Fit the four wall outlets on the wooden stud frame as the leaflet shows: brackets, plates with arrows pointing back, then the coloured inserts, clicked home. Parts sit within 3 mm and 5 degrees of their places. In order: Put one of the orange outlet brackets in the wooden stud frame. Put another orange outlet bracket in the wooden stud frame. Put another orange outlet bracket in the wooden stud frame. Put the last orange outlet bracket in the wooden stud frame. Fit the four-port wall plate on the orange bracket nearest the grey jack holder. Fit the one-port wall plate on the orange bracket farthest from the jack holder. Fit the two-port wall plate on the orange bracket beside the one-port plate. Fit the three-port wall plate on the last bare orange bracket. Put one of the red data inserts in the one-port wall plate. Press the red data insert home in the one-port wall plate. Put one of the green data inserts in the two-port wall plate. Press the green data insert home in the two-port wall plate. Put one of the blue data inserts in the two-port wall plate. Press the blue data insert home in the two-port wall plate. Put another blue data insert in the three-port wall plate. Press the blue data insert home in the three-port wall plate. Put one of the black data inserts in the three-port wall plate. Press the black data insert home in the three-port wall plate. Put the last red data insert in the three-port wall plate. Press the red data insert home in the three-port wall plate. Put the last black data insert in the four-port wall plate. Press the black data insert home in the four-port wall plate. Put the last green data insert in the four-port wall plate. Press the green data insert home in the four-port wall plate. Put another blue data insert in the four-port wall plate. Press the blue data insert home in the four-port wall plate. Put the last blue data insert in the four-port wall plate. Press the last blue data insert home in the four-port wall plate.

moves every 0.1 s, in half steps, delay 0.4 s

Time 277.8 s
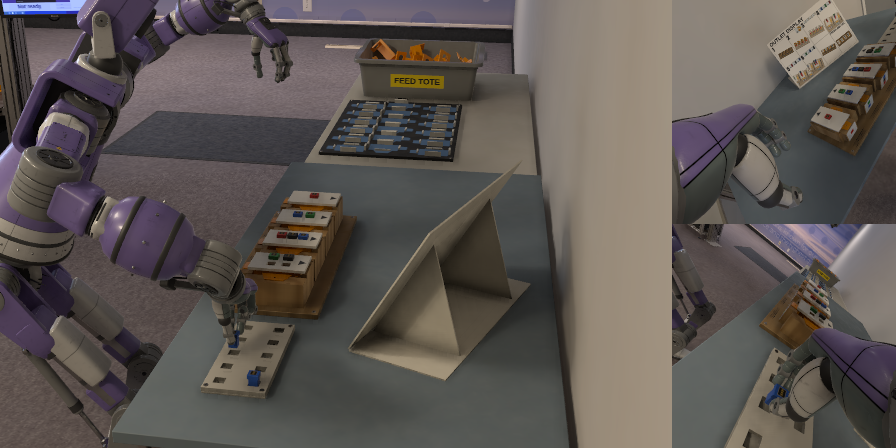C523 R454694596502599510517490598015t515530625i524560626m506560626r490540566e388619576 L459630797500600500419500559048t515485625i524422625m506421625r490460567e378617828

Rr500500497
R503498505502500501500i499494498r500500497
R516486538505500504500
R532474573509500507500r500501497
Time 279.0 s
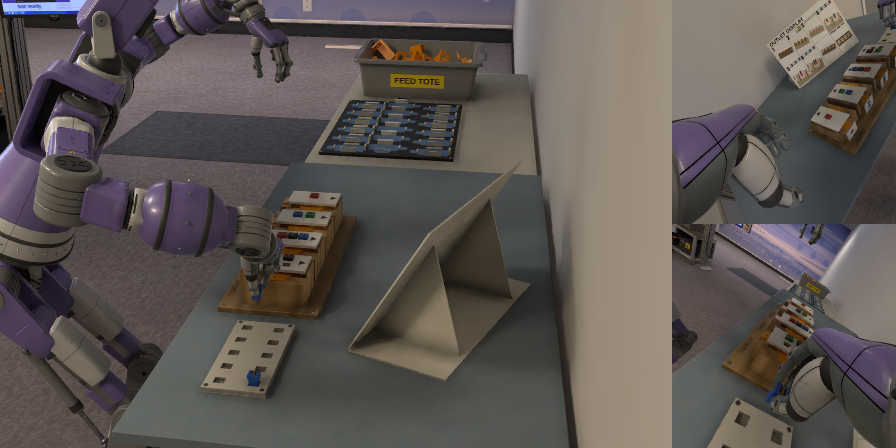C523 R464684621494598521518480596013t515533624i523561625m506560625r490541557e396622577 L459630797500600500419500559048t515485625i524422625m506421625r490460567e378617828

R528500571511502506500
R518528542
R506530518503500502500
hold
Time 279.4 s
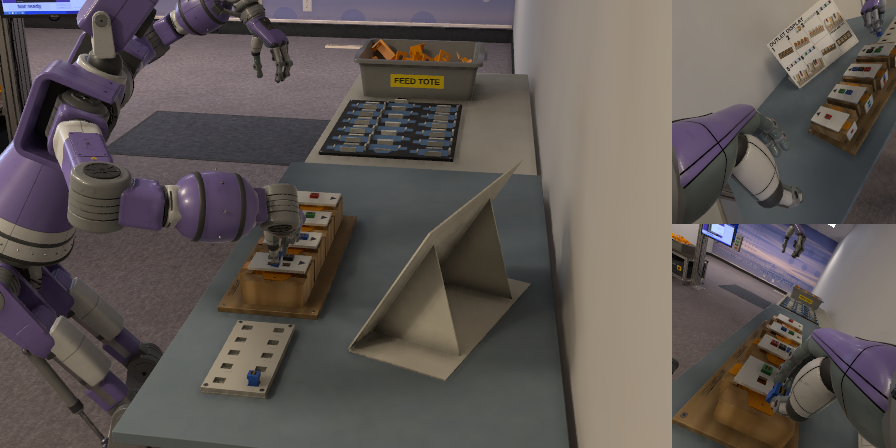C523 R472677641488595530520473594012t515533624i523561625m506560625r490543556e407626581 L459630797500600500419500559048t515485625i524422625m506421625r490460567e378617828

R500502500
hold
R500502500500500497500
R498506499503498492500
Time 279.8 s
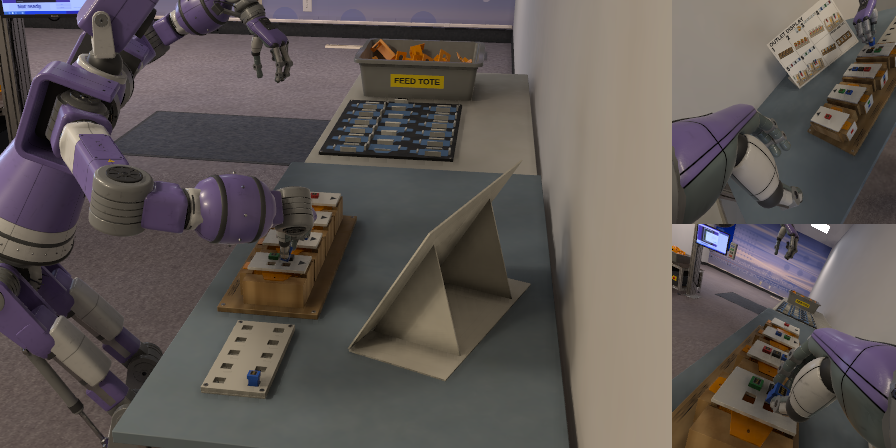C523 R476680649485593534522470593013t515533624i523561625m506560625r490543556e414629584 L459630797500600500419500559048t515485625i524422625m506421625r490460567e378617828

R497510500506496489500
R497510500505496491500
R500508500
R502504497
R502502497
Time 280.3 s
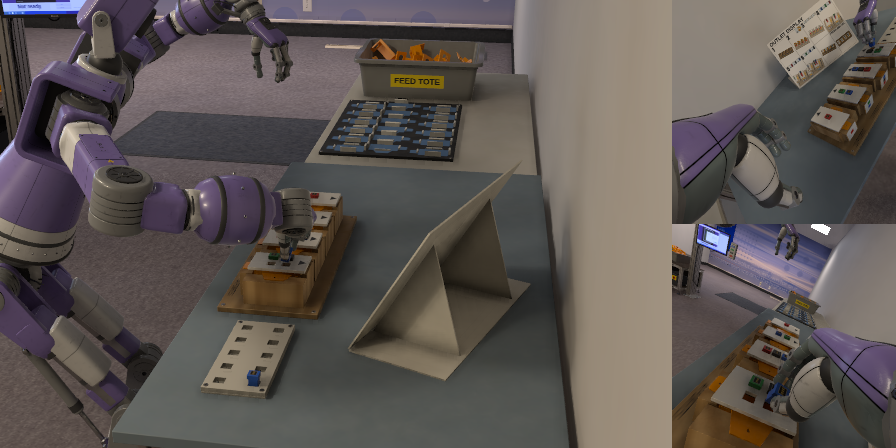C523 R476681649487593534520469593013t515533624i523561625m506560625r490543556e414629584 L459630797500600500419500559048t515485625i524422625m506421625r490460567e378617828

R502502497
R501502498498500499500
R499502502489500494500
R495504506480500487500
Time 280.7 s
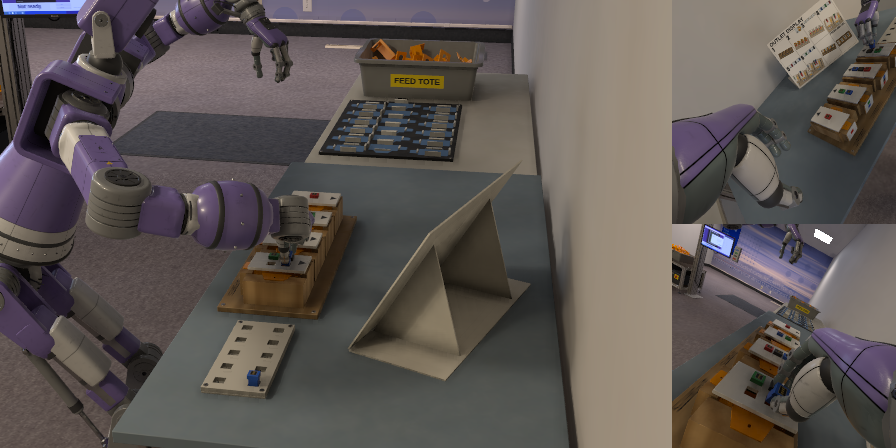C523 R476682649490593536518466592013t515533624i523561625m506560625r490543556e413630584 L459630797500600500419500559048t515485625i524422625m506421625r490460567e378617828

R493506509475500483500
R491506511475500483500
R494506511477500484500
R495508509483500486500
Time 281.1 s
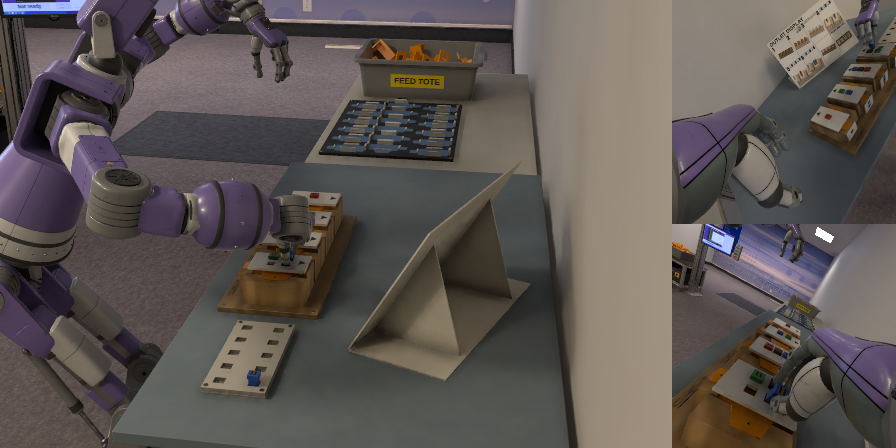C523 R476683649491594534517468593012t515533624i523561625m506560625r490543556e413630584 L459630797500600500419500559048t515485625i524422625m506421625r490460567e378617828

R496504505491500493500
hold
R500500500
hold
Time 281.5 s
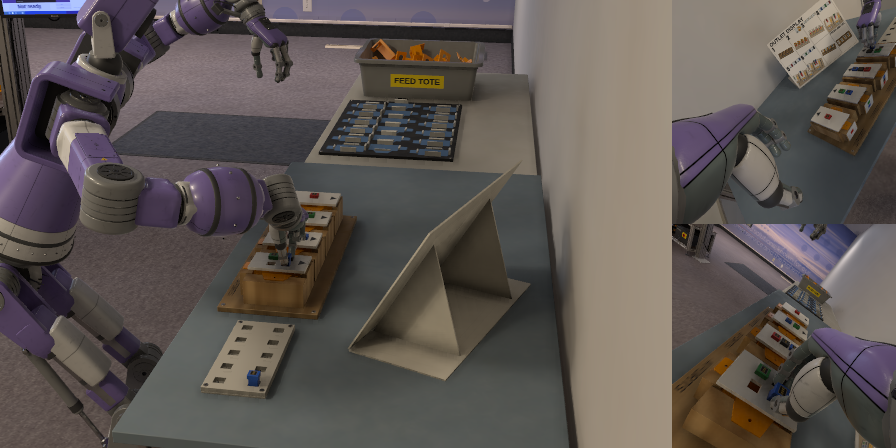C523 R475684650503599517514483598013t515533624i523561625m506560625r490543556e411627582 L459630797500600500419500559048t515485625i524422625m506421625r490460567e378617828

Rt500508498i500496499m500496499
Rt500503500i500499500m500499500
Rt500499500i500501500m500501500
Rt500499500i500502500
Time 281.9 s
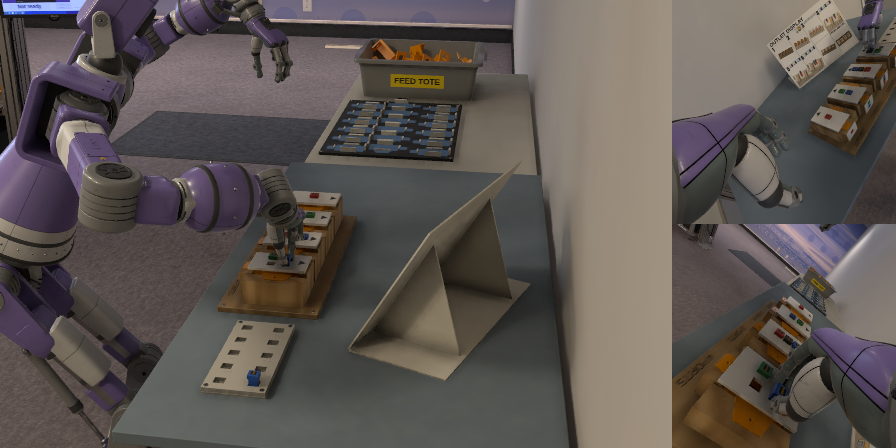C523 R474685651506599513514487598013t515533624i523560625m506560625r490543556e411627582 L459630797500600500419500559048t515485625i524422625m506421625r490460567e378617828

Rt500499500i500503500m500502500
Rt500498500i500503500m500503500
Rt500495499i500507500m500506500r500499502
Rt500496500i500508501r500499505
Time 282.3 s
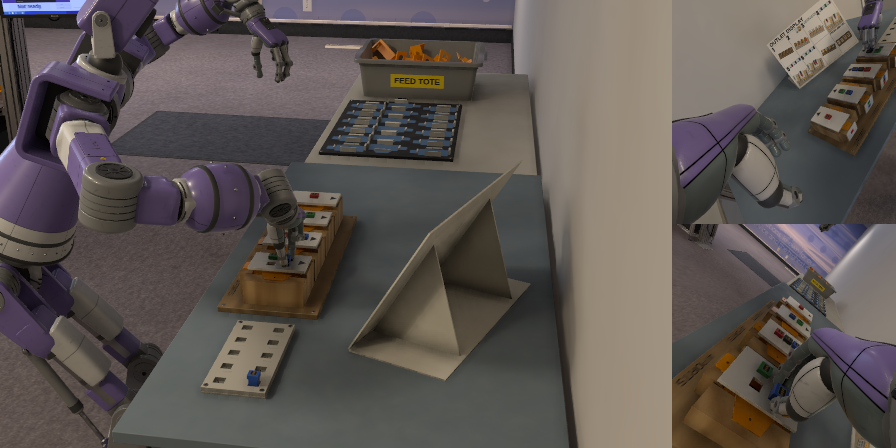C523 R475685651506599513514487598014t515531625i524561625m506561625r490543556e411627582 L459630797500600500419500559048t515485625i524422625m506421625r490460567e378617828

Ri500508501r500498506
Ri500502500r500499506
R500498500497500500500m500501500r500499505
R500488503485504506500
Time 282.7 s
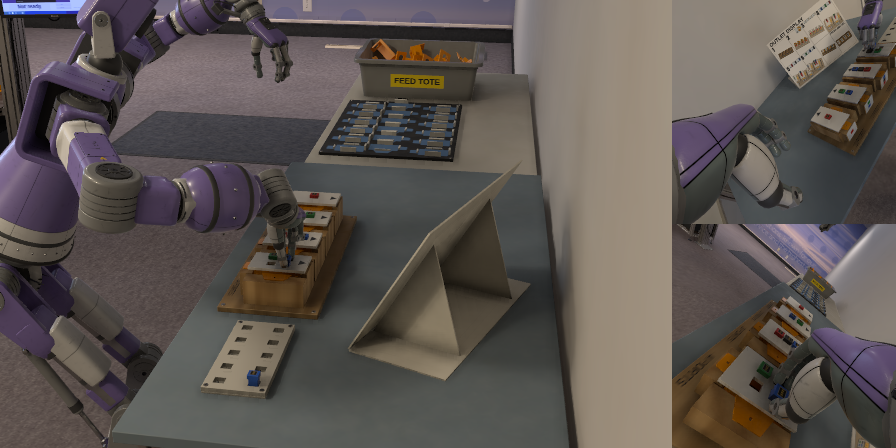C523 R474685651506599513514487598020t515528624i523563625m506564625r490542556e411627582 L459630797500600500419500559048t515485625i524422625m506421625r490460567e378617828

R501478508475508513500i500499500r500500502
R507480523480508510500
R508492535
R505506527499500502500
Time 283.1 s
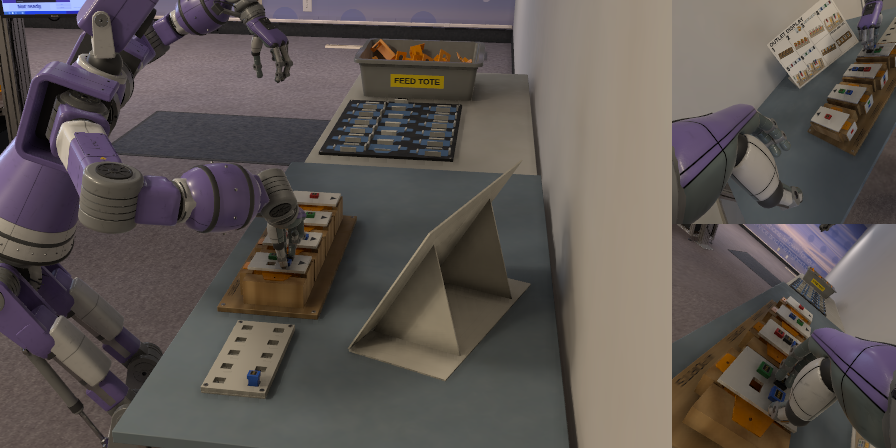C523 R475685651506599512514487598028t515526625i523569625m506567625r490540564e411627582 L459630797500600500419500559048t515485625i524422625m506421625r490460567e378617828

R501512511
R500516503
R500514500
R500514500
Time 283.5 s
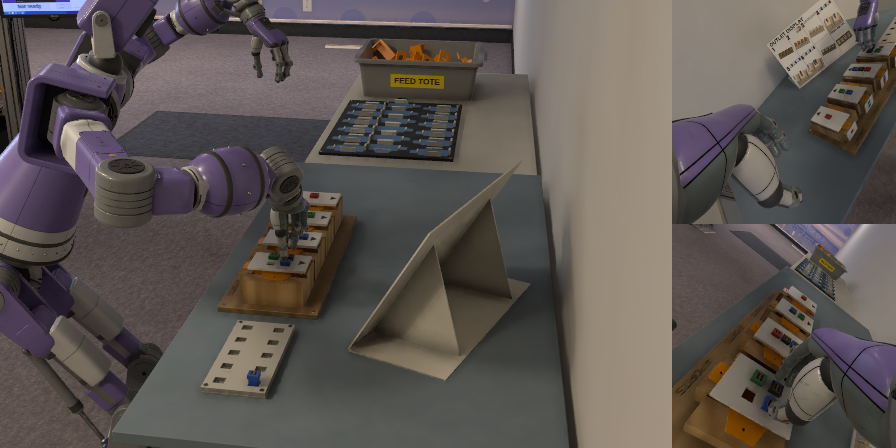C523 R475681654500600500518500598027t515526625i523568625m506568625r490540566e416626585 L459630797500600500419500559048t515485625i524422625m506421625r490460567e378617828

R500512500
R500512500
hold
hold
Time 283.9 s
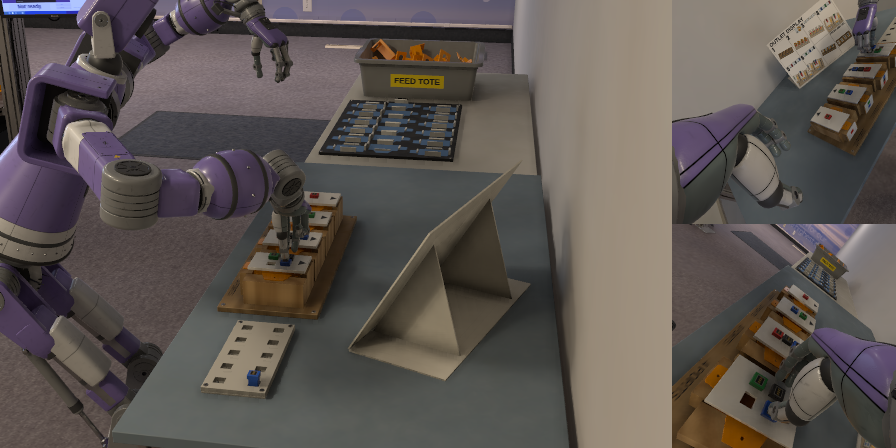C523 R475684656499600500518500598027t515526625i523568625m506568625r490540566e418627586 L459630797500600500419500559048t515485625i524422625m506421625r490460567e378617828

R496498489
R496484479t499500500e483486489
R495470473e481480488
R496466476
